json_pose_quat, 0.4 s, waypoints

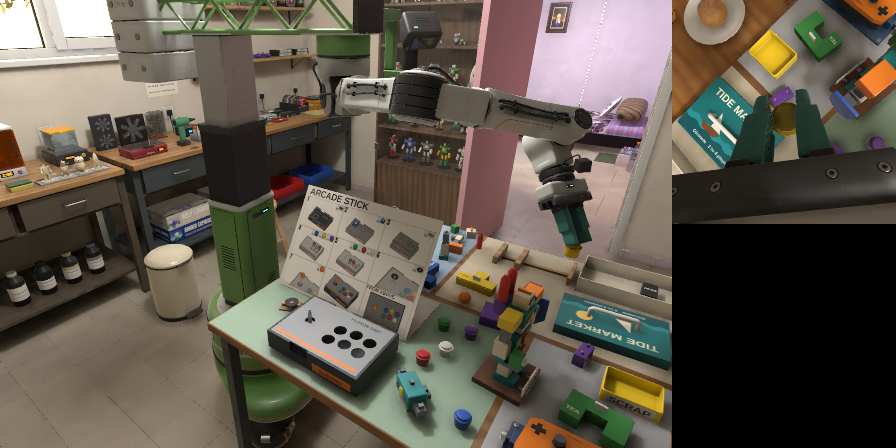R 948 -99 278, 46 -44 -77, -68 -73 0, 23. Base. Camera 903 -1016 686, -46 78 -43, 86 50 -1
{"arm": {"position": [0.948, -0.099, 0.278], "rotation": [0.126, 0.875, -0.345, 0.314], "gripper": 0.023}, "base": [0.000, 0.000, 0.000]}

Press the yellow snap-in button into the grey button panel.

{"arm": {"position": [0.924, -0.128, 0.368], "rotation": [0.123, 0.878, -0.339, 0.315], "gripper": 0.000}}
